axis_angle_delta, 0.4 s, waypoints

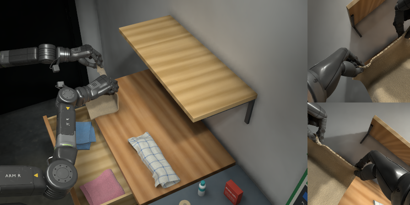R 658 84 890, 63 16 -76, 73 19 65, 0, tips 15 36 125, 24 51 126, 7 51 126, -10 43 56, -22 42 51. L 667 270 889, 63 -15 -76, -74 18 -65, 0, tips 16 -37 125, 24 -51 126, 2 -48 126, -10 -43 56, -22 -42 51. Base. Camera 348 -911 1771, 32 66 -68, 89 -45 -1

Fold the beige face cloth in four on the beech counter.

right position: -2.4 0.1 -0.6; rotation: 0.17 -0.99 0.00 3.0; thumb: 0.1 2.1 -0.8; index: -0.3 -1.1 -0.5; middle: -0.2 -1.0 -0.6; ring: -0.1 0.0 0.1; little: 0.0 0.0 0.0
left position: -2.6 0.1 -0.6; rotation: -0.20 -0.98 0.00 3.0; thumb: 0.1 -2.1 -0.8; index: -0.3 1.0 -0.4; middle: 0.3 0.9 -0.5; ring: 0.0 0.1 0.0; little: 0.1 0.1 0.0
